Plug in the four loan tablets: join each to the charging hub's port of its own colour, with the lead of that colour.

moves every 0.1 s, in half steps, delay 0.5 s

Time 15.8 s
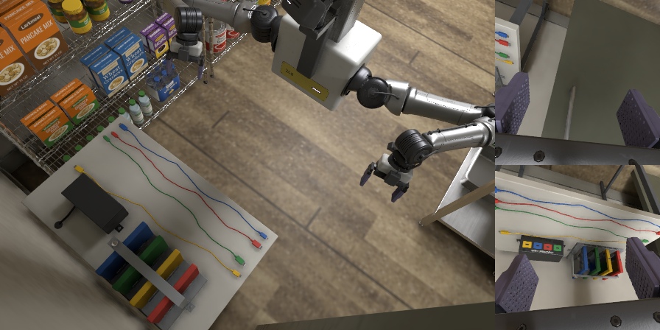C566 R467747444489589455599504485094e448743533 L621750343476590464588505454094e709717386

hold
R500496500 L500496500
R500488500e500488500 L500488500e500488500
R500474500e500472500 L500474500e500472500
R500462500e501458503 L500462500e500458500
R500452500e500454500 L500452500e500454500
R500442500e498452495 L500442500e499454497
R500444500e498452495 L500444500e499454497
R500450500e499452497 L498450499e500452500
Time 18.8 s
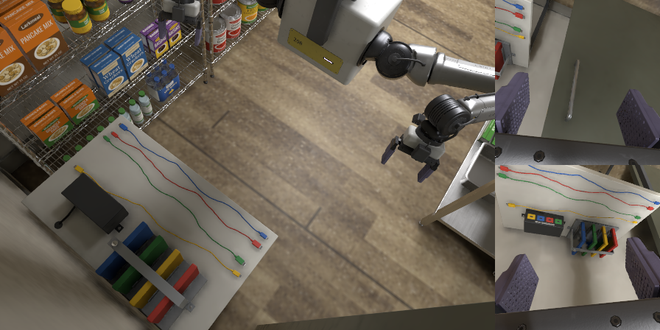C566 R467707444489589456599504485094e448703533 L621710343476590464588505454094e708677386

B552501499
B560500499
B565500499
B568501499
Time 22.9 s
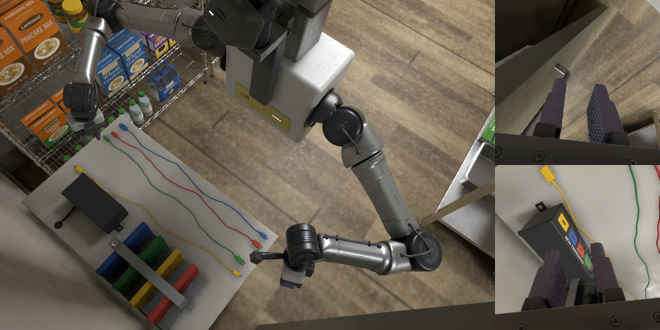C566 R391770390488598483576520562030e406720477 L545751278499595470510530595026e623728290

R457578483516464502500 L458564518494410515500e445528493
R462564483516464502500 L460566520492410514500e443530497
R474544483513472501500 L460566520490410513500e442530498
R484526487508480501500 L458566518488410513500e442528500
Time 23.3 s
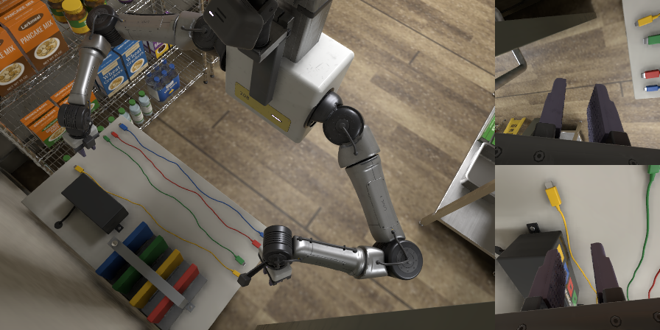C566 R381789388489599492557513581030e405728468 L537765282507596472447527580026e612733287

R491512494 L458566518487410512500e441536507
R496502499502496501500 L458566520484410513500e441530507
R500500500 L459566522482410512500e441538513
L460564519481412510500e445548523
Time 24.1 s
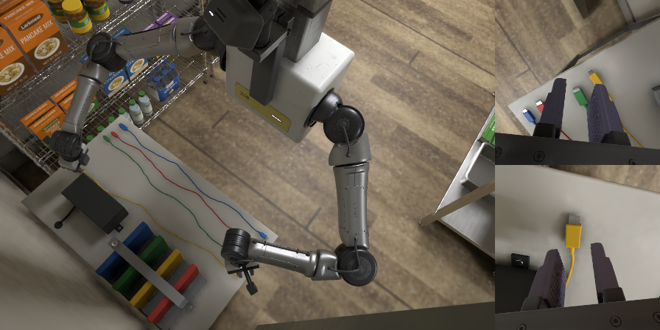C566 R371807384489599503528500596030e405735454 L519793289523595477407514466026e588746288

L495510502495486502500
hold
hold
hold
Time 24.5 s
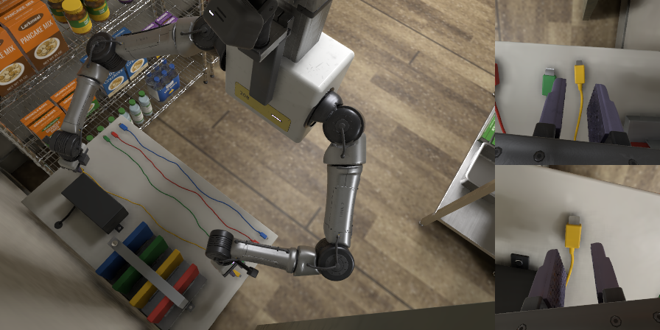C566 R371808384489599503528500596030e405735454 L512805293529593480437503422026e579756294

R494516498500504500500
R488532497500508500500
R490540498500508500500
R494538500500508500500
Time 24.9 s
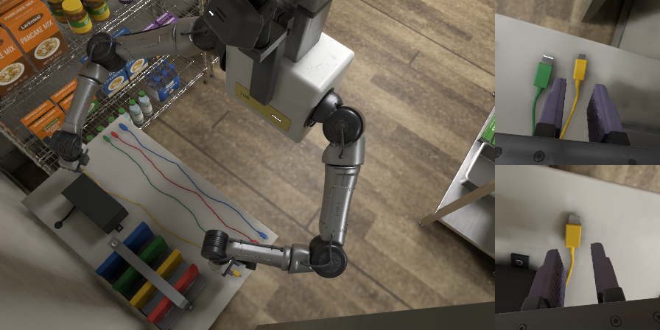C566 R371807384489599503528500596030e405735454 L511807293530593480445500417026e578757295

R498530499
R498518499
R500508500
hold
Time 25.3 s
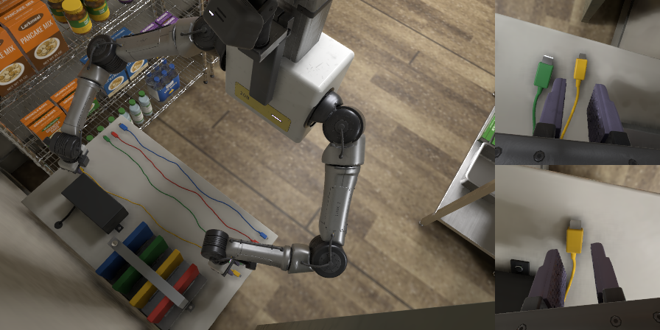C566 R369812384489599504532500595030e406738452 L511807293530593480445500417026e578757295

R500502500499500502470
hold
hold
R500502500500500500500
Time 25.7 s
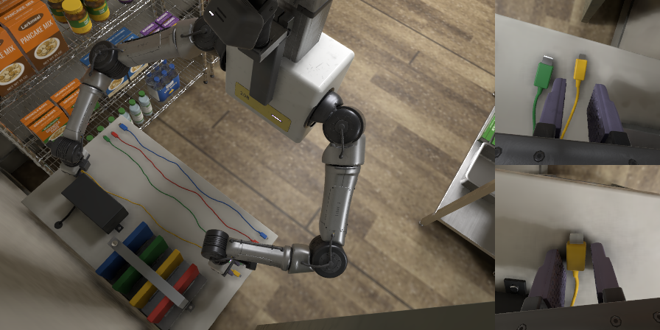C566 R369817384489599504534500594030e406740450 L511806293530593480445500417026e578757295

hold
L499498497
hold
hold
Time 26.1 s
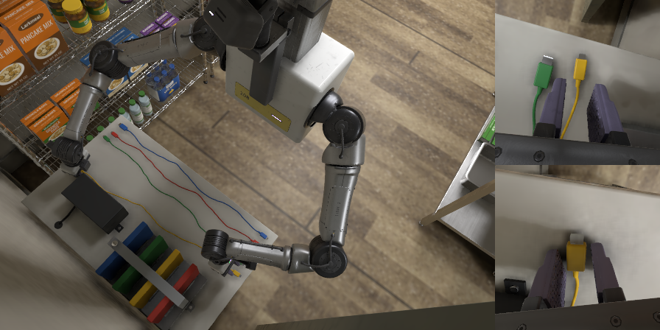C566 R369817384489599504534500594027e406740450 L511807293530593480445500417026e578757295

hold
hold
R504500501
R510498506
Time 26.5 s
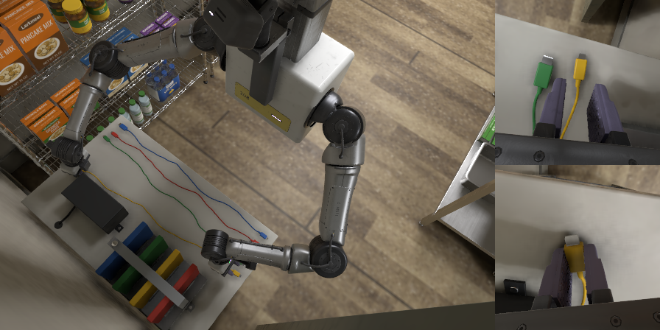C566 R369817384489599504534500594017e406740450 L511806293530593480445500417026e578757295

R520494514500494500500
R525490523500484500500
R529486525500474500500
R532486523500466500500
R532486522500462500500
R531486519501462498500
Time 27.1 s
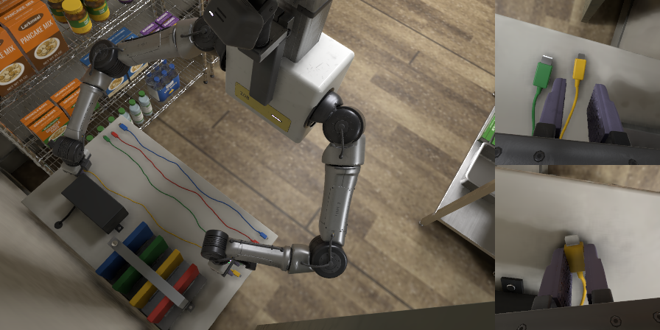C566 R371816385488599504533500595017e406739453 L511806293530593480445500417026e578757295

R532486517501462498500
R535486516500462500500
R536486512500462500500
R538486509500462500500
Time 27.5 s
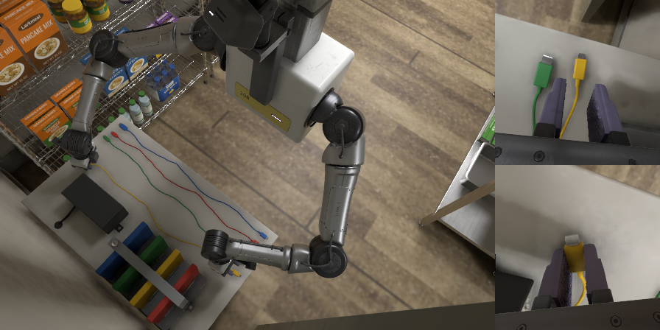C566 R377813390487599501511501599017e406736461 L511806293530593480445500417026e578757295

R538484502500462500500
R536486495500462500500
R536486486500462500500
R533488481500462500500
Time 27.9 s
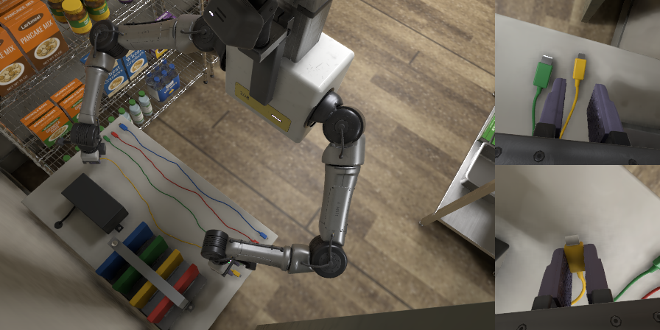C566 R384810393488599498483500599017e406732467 L511806293530593480445500417026e578757295

R529488475500462500500
R525490469501462498500
R517494464501462498500
R507498462500464500500
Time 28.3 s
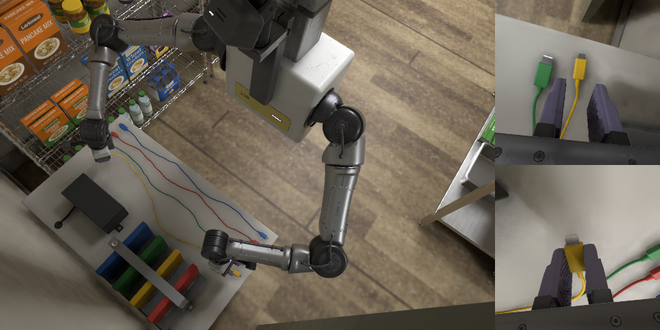C566 R392807392489599494457500590017e406730470 L511806293530593480445500417026e578757295

R494500467499472502500
R489502474500480500500e495500474
R490504483500488500500
R494502489
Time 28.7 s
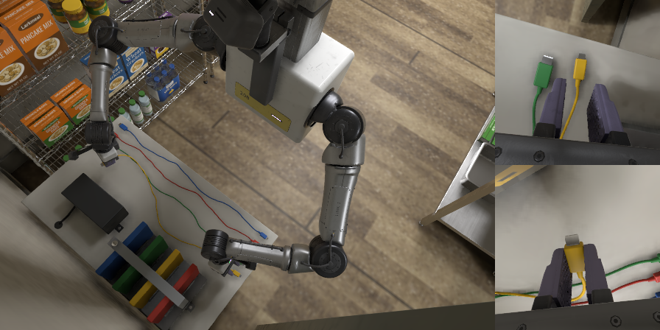C566 R397805386491599492433500575017e405731466 L511806293530593480445500417026e578757295

R497502497
R498500499
hold
hold
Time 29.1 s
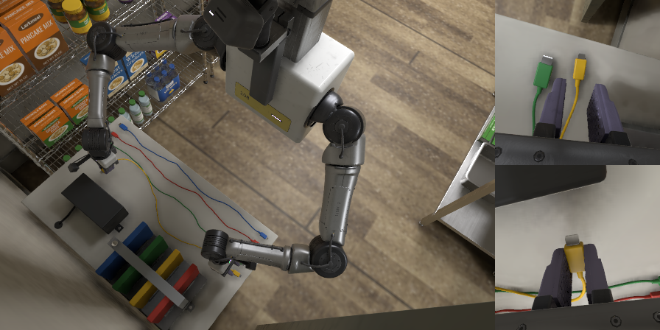C566 R395806380492599490422500563017e405731461 L511806293530593480445500417026e578756295

R496500494
R493500491
R490498487
R489498489
R490500487
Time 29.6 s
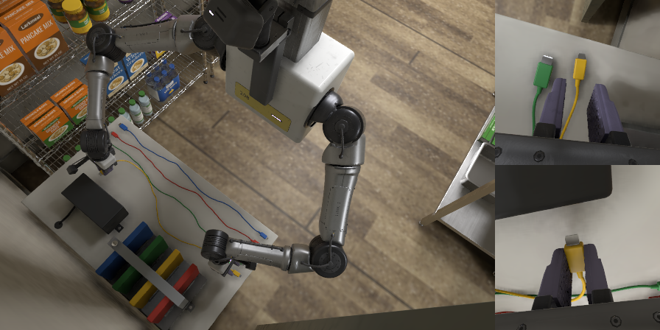C566 R395806380492599490422500563017e405732461 L511806293530593480445500417026e578757295

R490500487
R490500487
R492500488
R493500491
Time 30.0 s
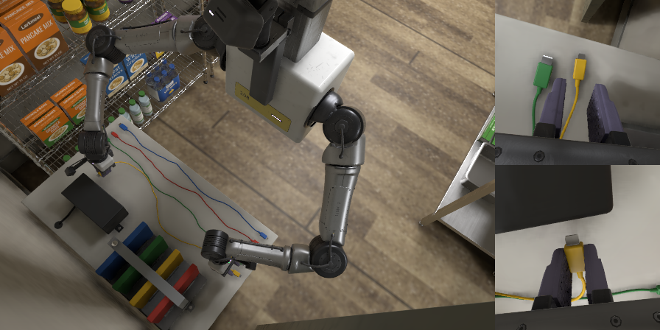C566 R393806378492599490422500563017e404732459 L511806293530593480445500417026e578757295

R493500491
R493500491
R495500491
R493498491
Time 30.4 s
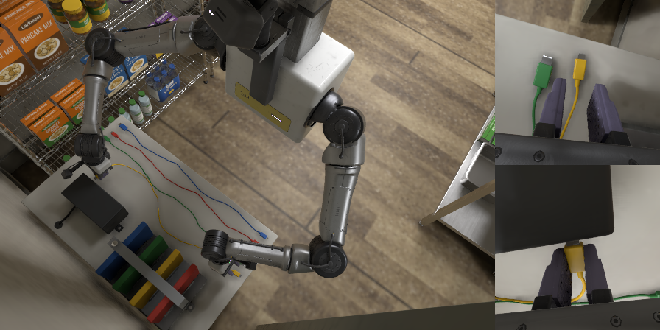C566 R391806375492599490422500563017e404733456 L511806293530593480445500417026e578757295

R492498488
R489498485
R486498481
R485498479
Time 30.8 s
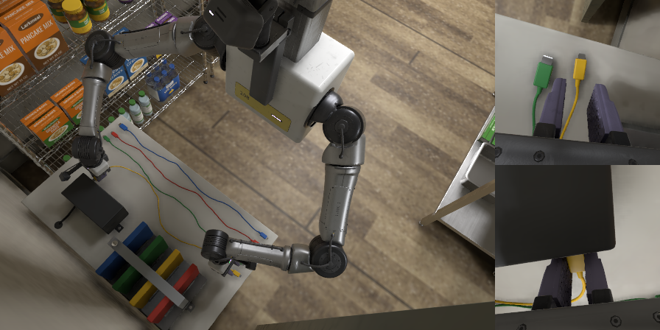C566 R390806374493599491422500563017e404733454 L511806293530593480445500417026e578757295

R483498478
R483498478
hold
hold
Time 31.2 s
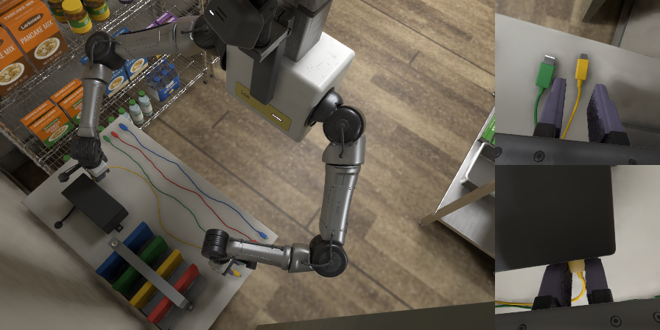C566 R389806373493599492422500563017e404733453 L511807294530593480445500417026e578756295

L502512484
L508526475500498500500
L510536476
L503534482499498502500
